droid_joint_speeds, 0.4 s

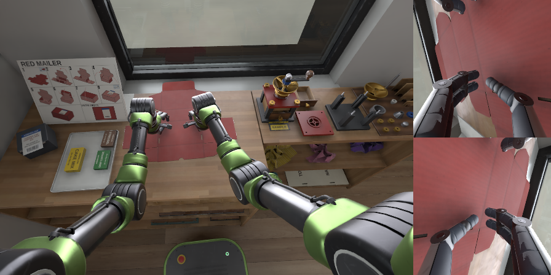R joints -18 30 64 0 -91 -6, 710 -10 33, 61 27 -74, 68 30 67, 12, tips 0 -15 145, 12 14 146, -12 14 146. L joints -5 26 71 1 -94 -19, 711 136 34, 61 -27 -74, -68 30 -67, 12, tips 0 15 146, 12 -14 147, -12 -14 147. Torso joints 627. Base. Camera 105 -7 819, 54 -6 -84, -10 -99 0

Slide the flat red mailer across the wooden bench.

[0.00, 0.04, -0.19, 0.00, 0.14, 0.00, 0.90, 0.000, 0.000, 0.000, 0.000, 0.000, 0.000, 0.000, 0.000, 0.000, 0.00, 0.03, -0.17, 0.00, 0.13, 0.00, 0.91, 0.000, 0.000, 0.000, 0.000, 0.000, 0.000, 0.000, 0.000, 0.000, -0.001, 0.000, 0.000, 0.000]
